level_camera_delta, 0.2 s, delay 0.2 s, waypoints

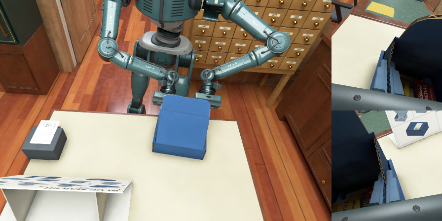R 37 703 584, -18 35 -92, -97 6 22, 2. L 220 681 565, -8 42 -90, -100 -5 6, 2. Base. Camera 809, 6 74 67, 100 -8 0

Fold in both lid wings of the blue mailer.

R501500500501500500498 L499499499502500500522 B500500500
